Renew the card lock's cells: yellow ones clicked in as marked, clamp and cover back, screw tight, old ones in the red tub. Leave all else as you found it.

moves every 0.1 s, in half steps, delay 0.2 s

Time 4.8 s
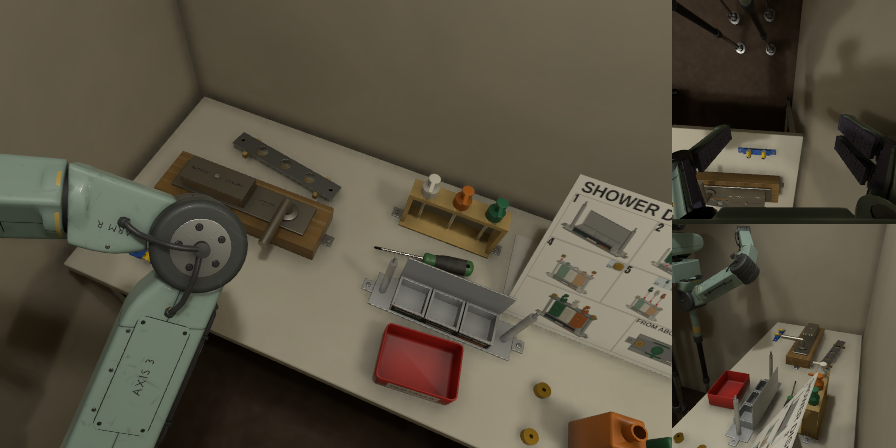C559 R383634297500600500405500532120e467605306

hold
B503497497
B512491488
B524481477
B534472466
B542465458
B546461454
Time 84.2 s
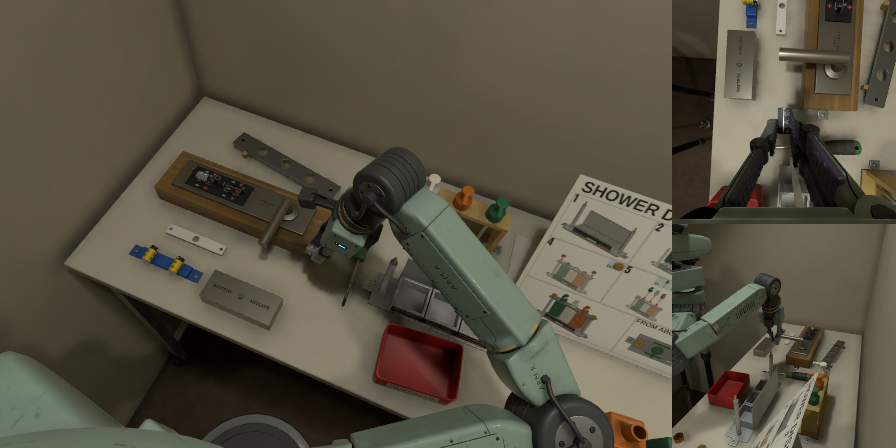C559 R508667332471595511533499594015e575645258

R594518405498496500500e487496346
R594520405498496500500e473482344
R593518409498496500500e463480358
R586520416e457480377
R571520428498498498500e459482403
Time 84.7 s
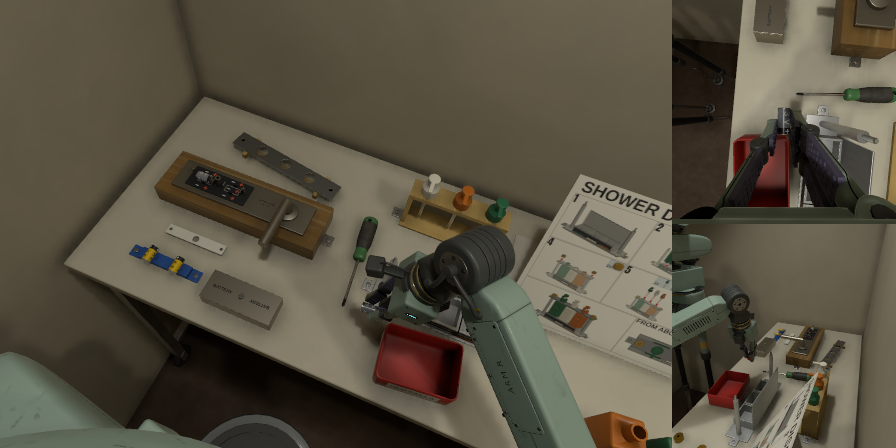C559 R532672307470595510530500596015e571646220

R548524451e472496439
R525526476e486512468
R511524492e496516488
R504516497500500500500e497510494
R502508498
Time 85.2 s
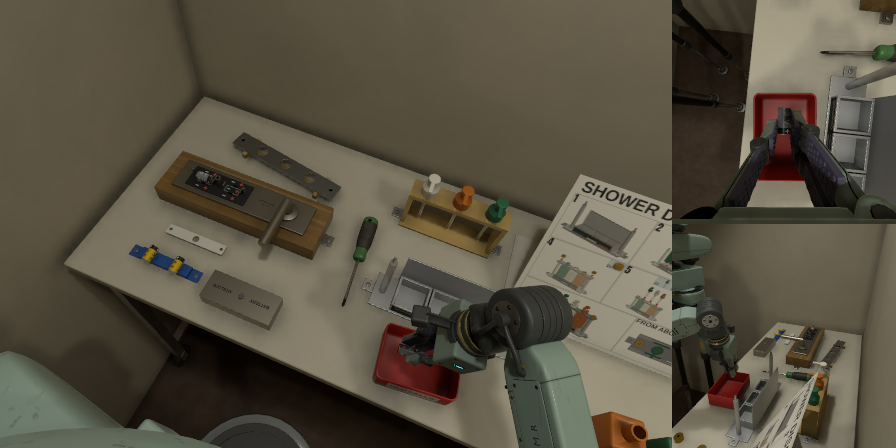C559 R543678296470595509529500596015e564647205

R500506498
R500504500
hold
hold
hold
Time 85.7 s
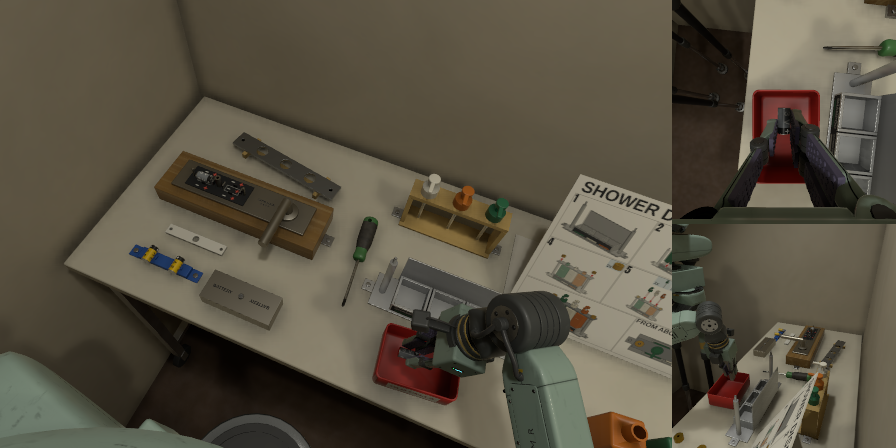C559 R543680296470595509529500596015e564648204

R497518504
R493538507
R493554505
R496554503
R498546500
R500532500
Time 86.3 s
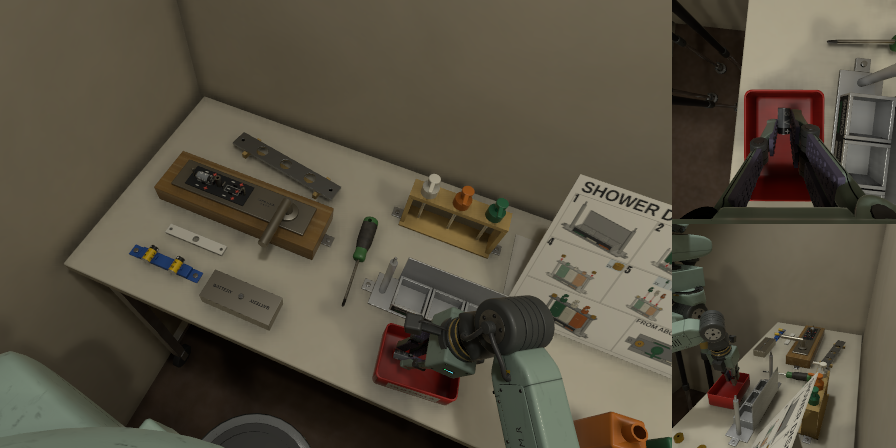C559 R542689297470595509529500596015e564653204

R500516500
hold
hold
R500500500500500500514
hold
hold
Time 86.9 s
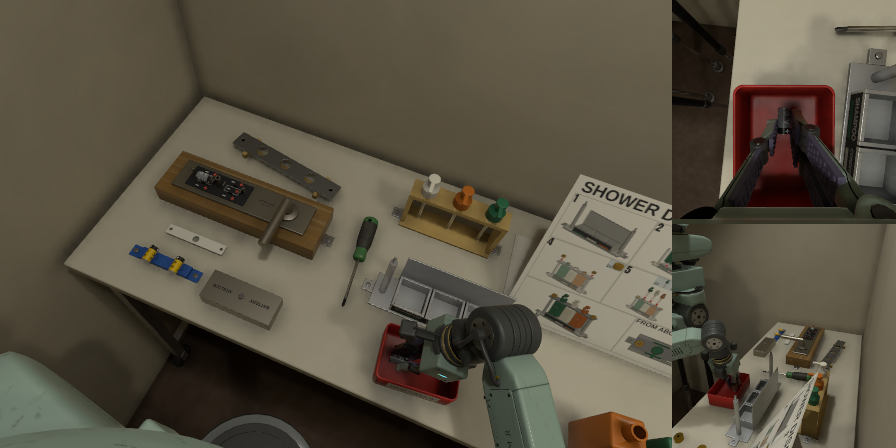C559 R542694297470595509529500596015e563656204

hold
hold
hold
R500494498
R500470500
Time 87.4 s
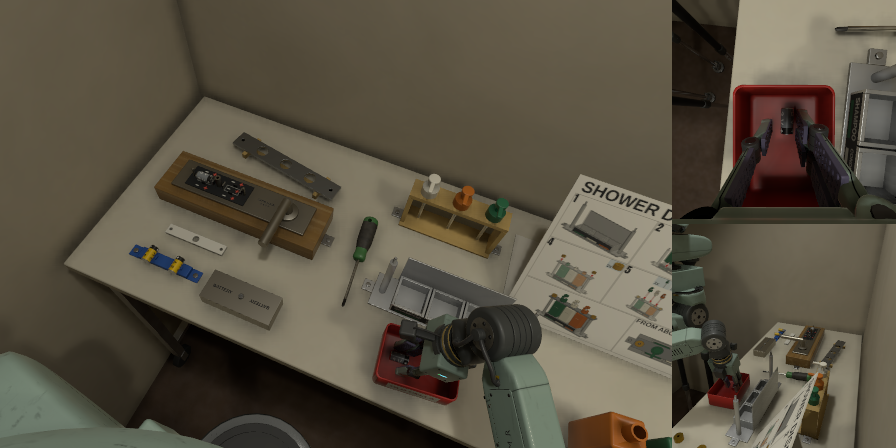C559 R542694297470595509529500596030e563656204

R496442503
R479424521
R455424542
R430444566500502500500
R412468580
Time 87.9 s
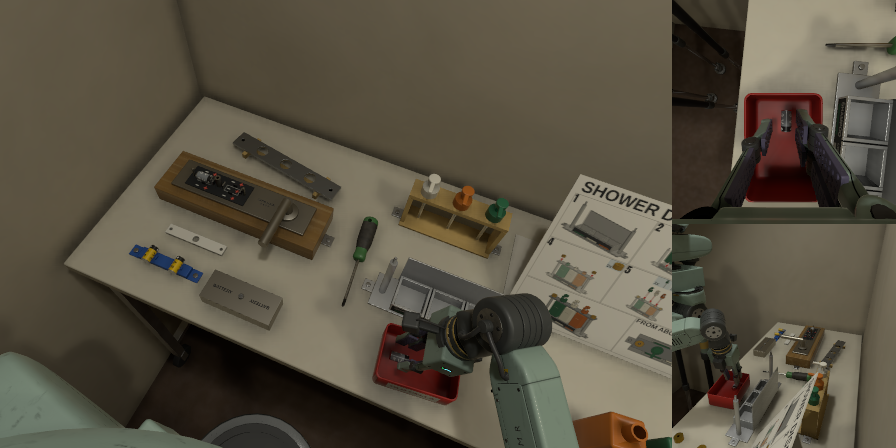C559 R539681300471595509529500596030e567646210

R401478590
R401480590500502502500
R399480592500504502500
R401480590e501442629
R403480588502504502500e489446629
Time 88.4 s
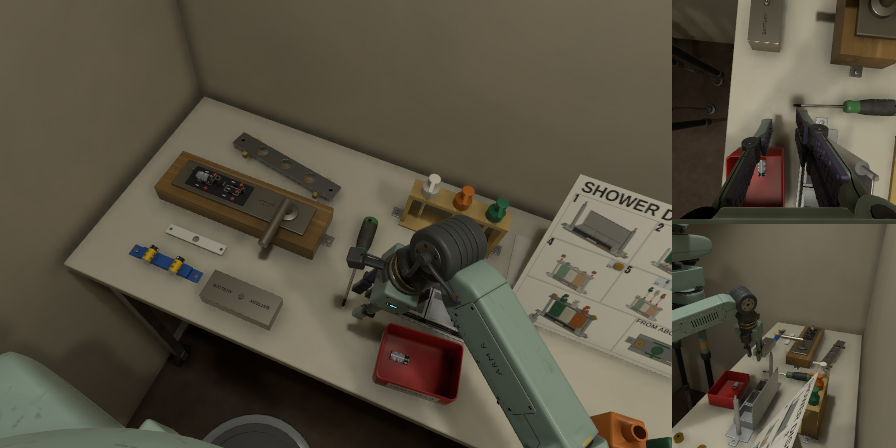C559 R516673321471595509530501595030e574633241

R403478588502506502500
R399480590
R399482592502504502500
R401486590502504500500
R403490590502504500500
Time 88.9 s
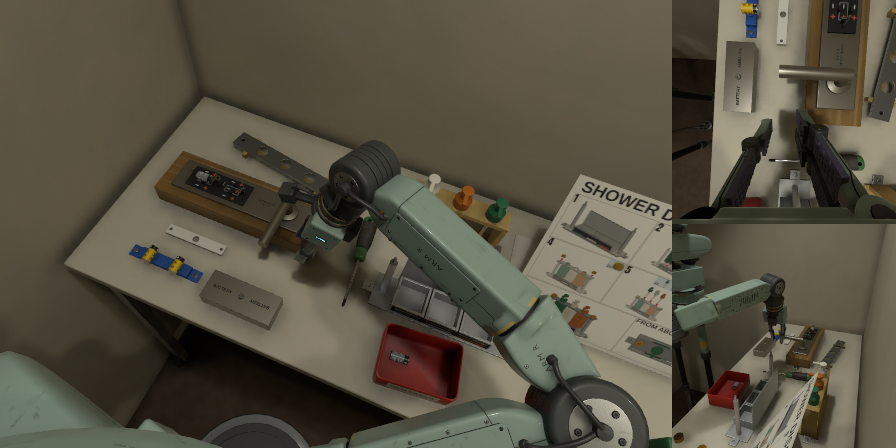C559 R491667344471595509533501594030e567620275

R403498592502504502500
R401504592502504502500
R399508592504504499500e422514609
R401508592504504499500e419528604
R409512585
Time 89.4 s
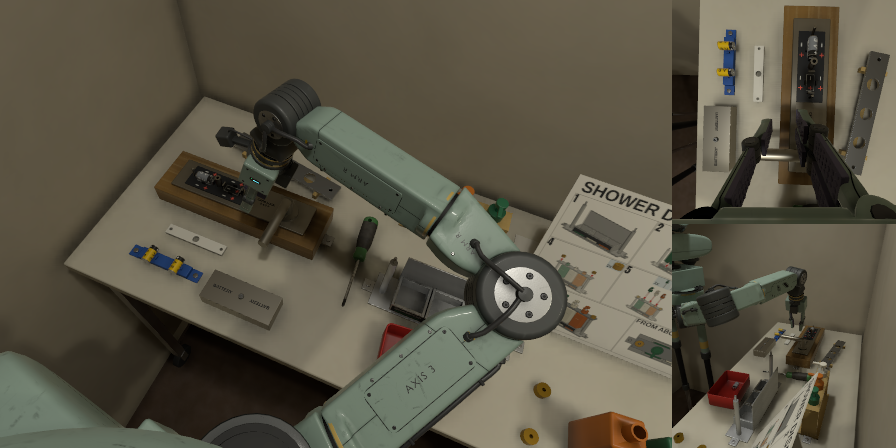C559 R466666367471595510536501593030e549616304

R421514573
R446522550502502502500
R473528528
R492526513
R497518504
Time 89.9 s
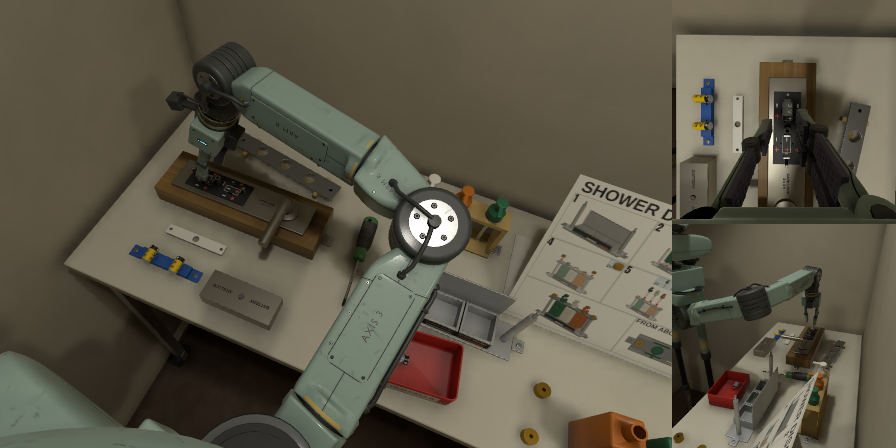C559 R447670384471595511538501593030e534621320

R498512502
hold
R500504500
hold
hold
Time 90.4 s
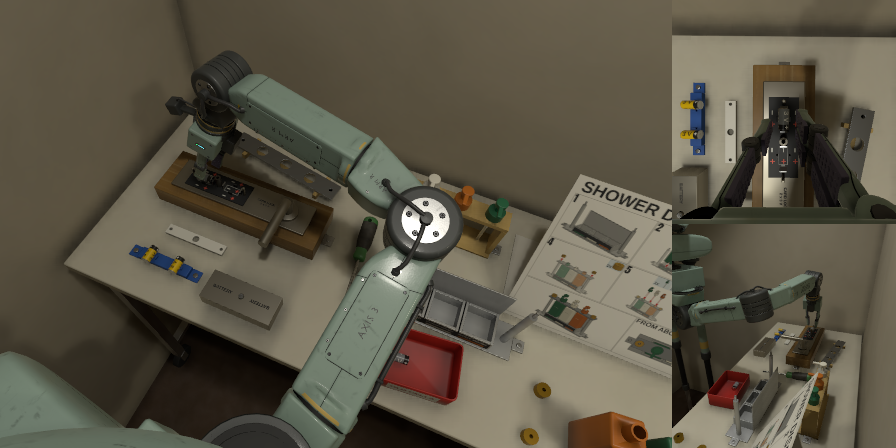C559 R446673385471595512538500592030e534622321

hold
R502516500
R502532500
R502538500
R500530498
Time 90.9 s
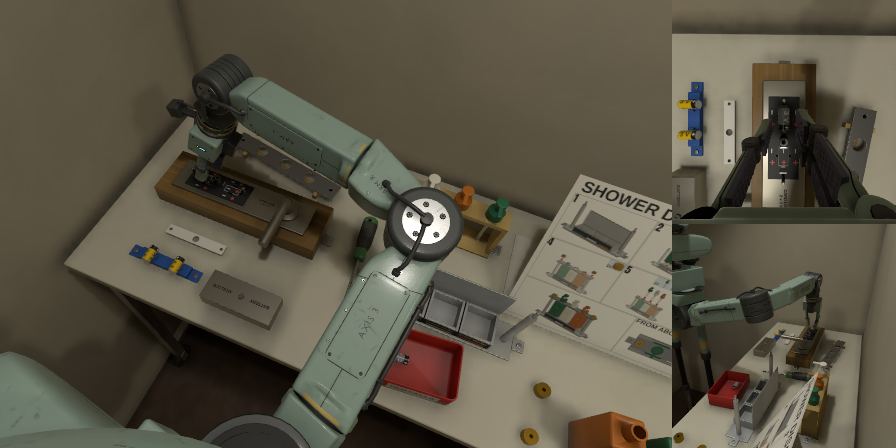C559 R446677385471595512538500592030e534624321

R500518498
hold
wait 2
R500500500500500500470
hold
hold
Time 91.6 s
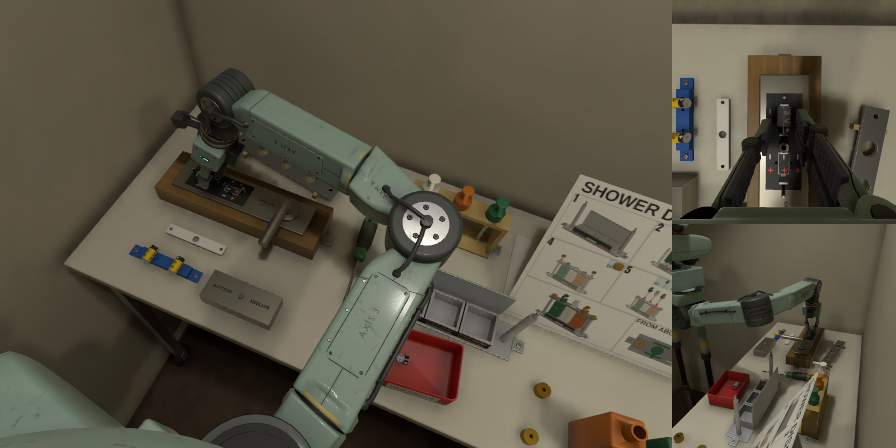C559 R446681385471595512538500592030e535625321

hold
hold
hold
hold
hold
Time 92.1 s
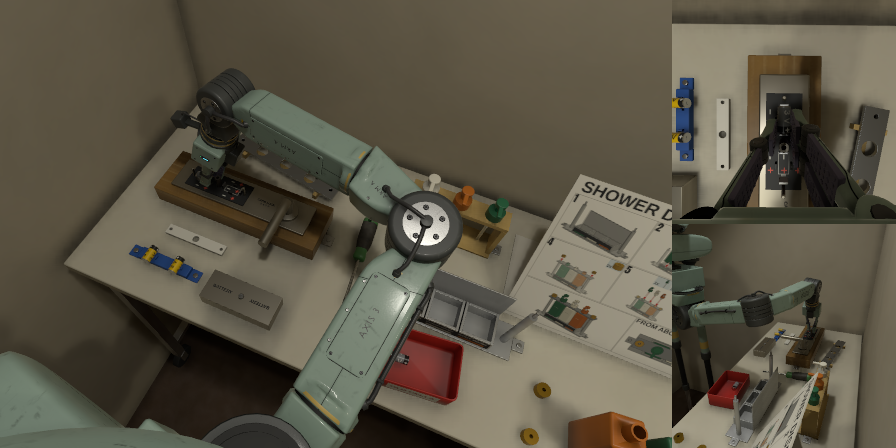C559 R446681385471595512538500592016e535625321

hold
hold
R500472500
R503446496
R529430476
R558442452
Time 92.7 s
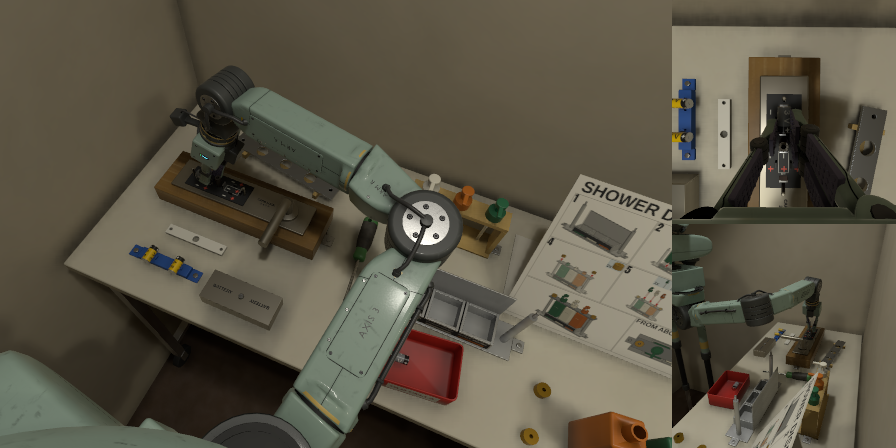C559 R447676385471595512538500592015e534623321

R580460433
R592474421498498500500
R596484418498496498500
R600488418498496498500
R598490416498496500500
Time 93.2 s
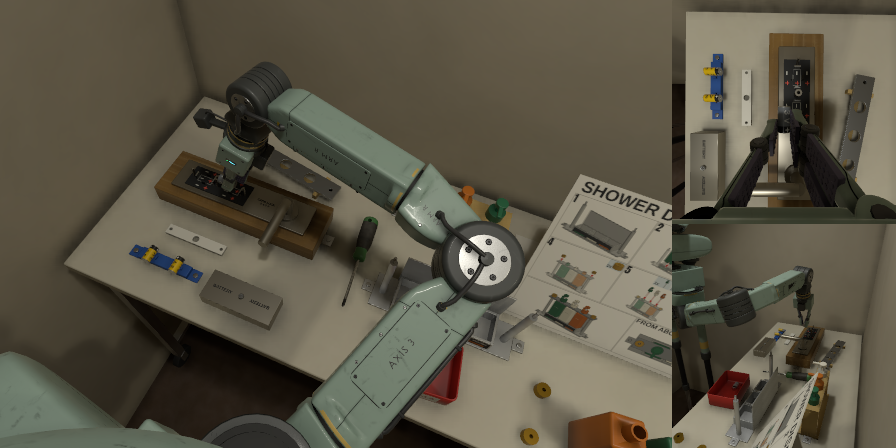C559 R466665368471595512537499593015e552619302

R600492416498496500500
R600500416
R598506416498496498500
R598512416
R598514416498496500500
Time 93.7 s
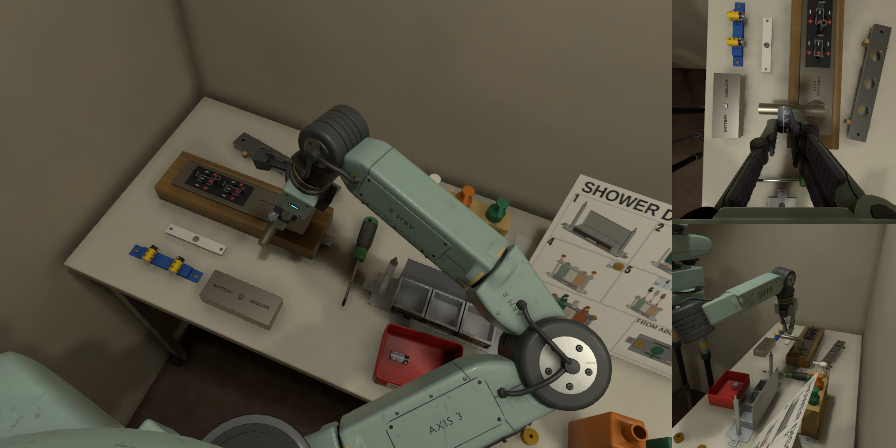C559 R491664347471595512535499594015e569624274

R600518416498496500500
R600518416498494500500
R600518416
R600516416498496498500
R600516416
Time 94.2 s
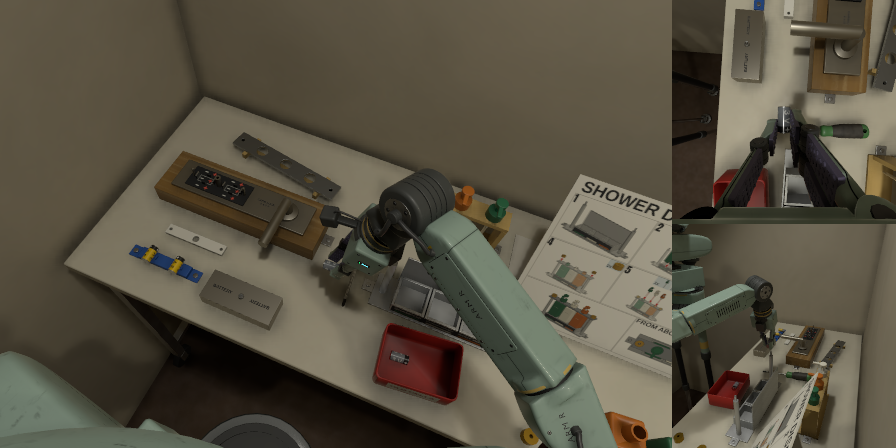C559 R516668325470595511532499595015e575637242

R598516416498496498500
R600518416e467512389
R596518420e462496394
R587518426498498500500e459480407
R570518438e464486430
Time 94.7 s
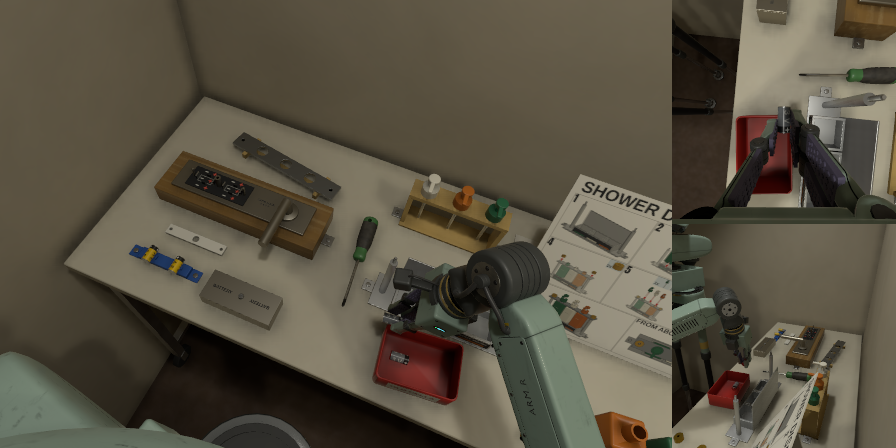C559 R542672304471595510530499595015e568644213

R547524459e476496457
R524526481e489512481
R509522495
R504516497
R502510500
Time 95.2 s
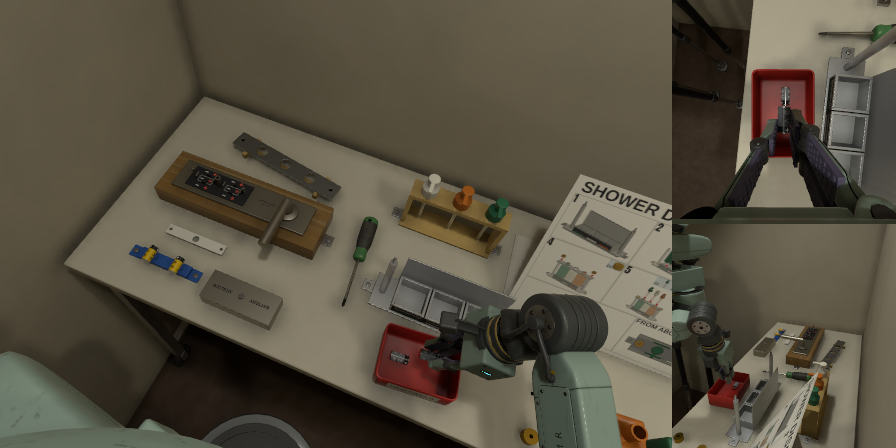C559 R552678294470595509529500596015e563644202

R500506500
hold
hold
hold
R500520500
R500542500
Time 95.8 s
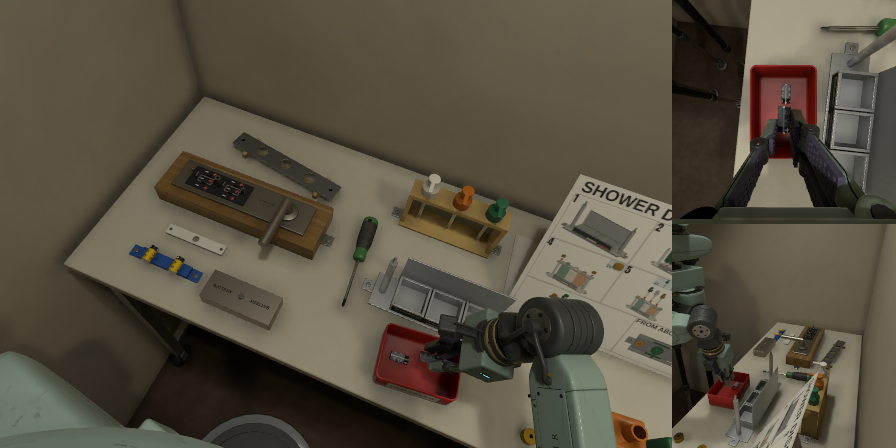C559 R552679294470595509529500596015e562645202

R500554500
R500554500
R500546500
R500532500
R500516500
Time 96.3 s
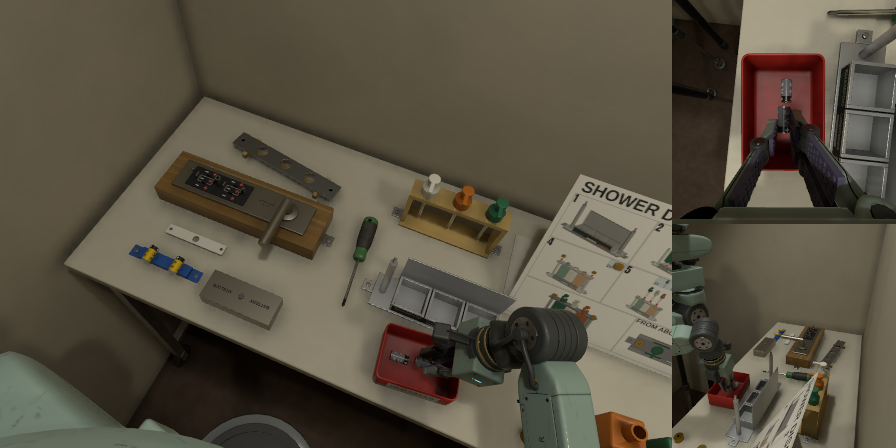C559 R552690294470595509529500596015e562652201

R500506500
hold
hold
R500500500500498500515
hold
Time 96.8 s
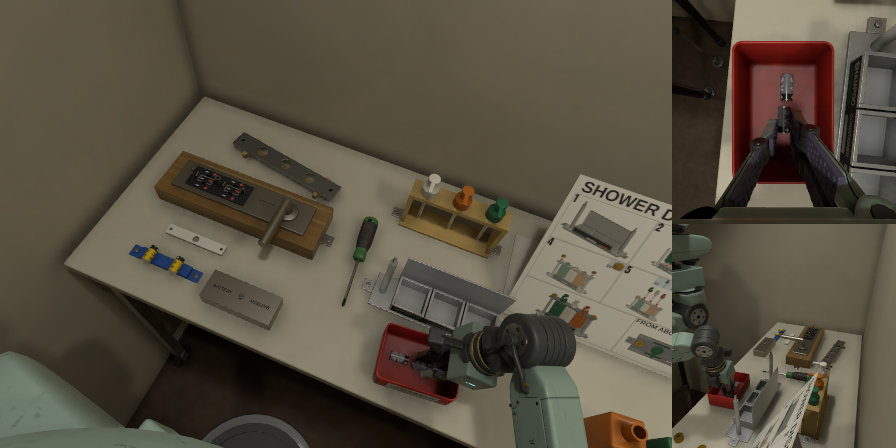C559 R552694294470595509529500596015e561653201

hold
hold
hold
hold
R500494500
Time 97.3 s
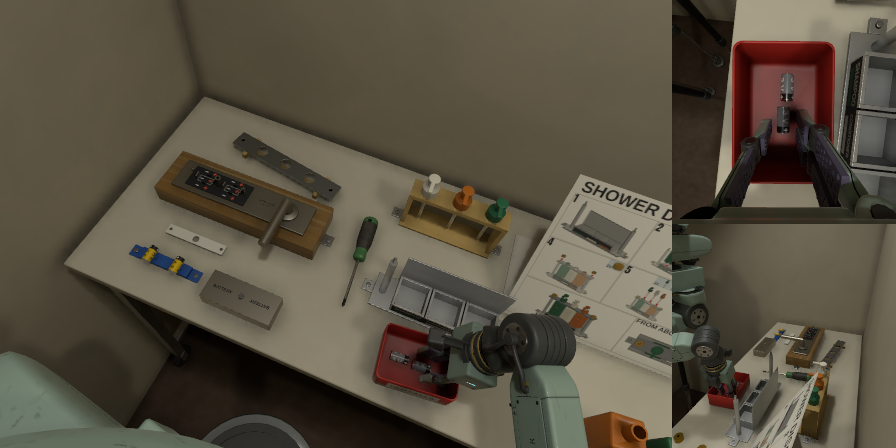C559 R552694294470595509528500596030e562653201

R500470500
R496442501
R469430512500494498500
R439436524499486496500
R406460537497476496500
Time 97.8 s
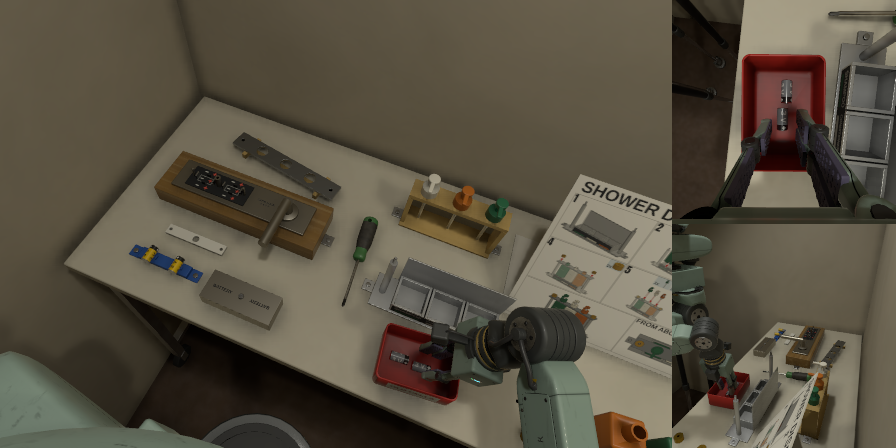C559 R550684295471595509527500596030e563648202

R387484543497470494500
R379500547499462494500
R379500547501458492500e536464616
R377500547501454492500e530458635
R379500547503452492500
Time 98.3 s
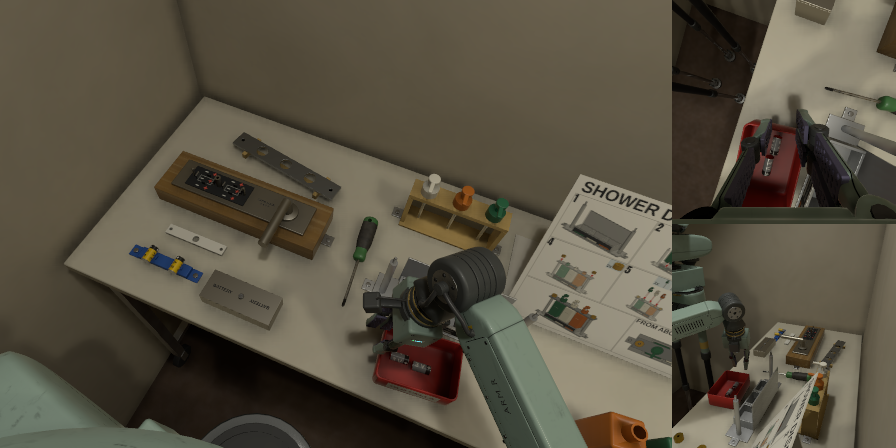C559 R523679306476597499499500600030e572638225

R381500546503450492500
R381500546503448492500
R377500549505446491500
R379500549507446491500
R379498547507448493500
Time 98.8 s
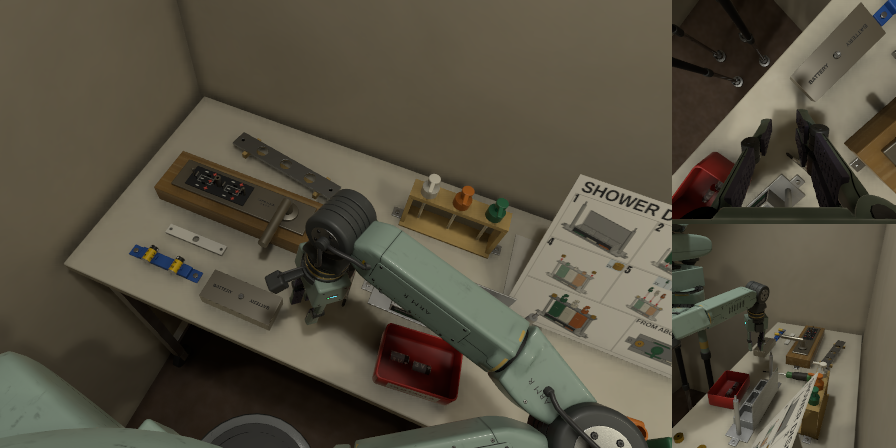C559 R492679318487599492455501589030e571627268

R381498546507450495500
R379500549509452495500
R378500551509454495500
R378498551510458497500
R381500548508462497500
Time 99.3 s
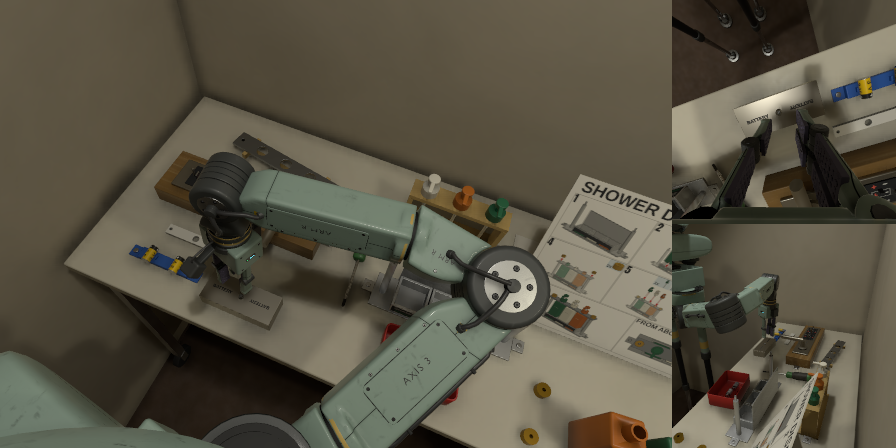C559 R460678330497600495421501561030e549620307

R391502543508470499500
R406506539506476499500
R443516526504486499500
R468524516
R489524506502498502500
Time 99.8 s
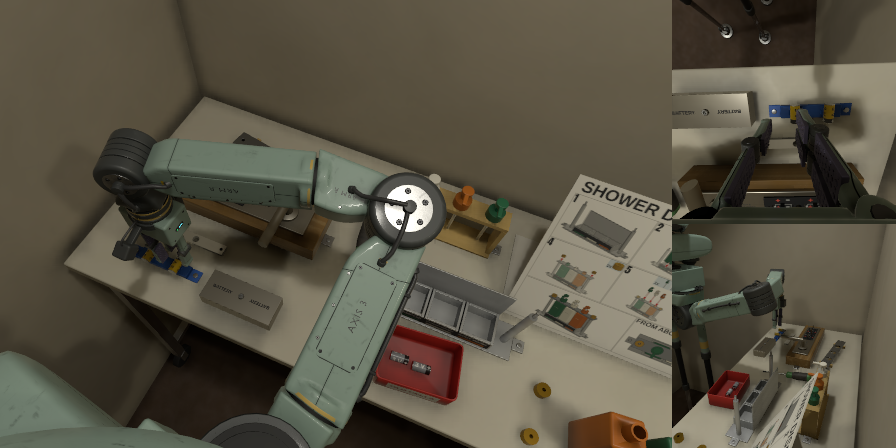C559 R436679340501600499408501540031e524619325

R496518503
R500510502
R500506502
hold
hold
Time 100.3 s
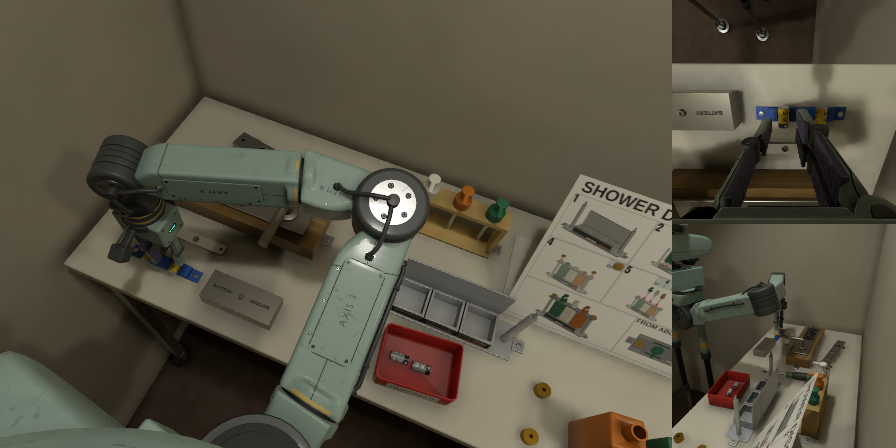C559 R434684341500600500408500539030e523621327

hold
R502520502
R504538503
R503544504
R500534502
R500518500
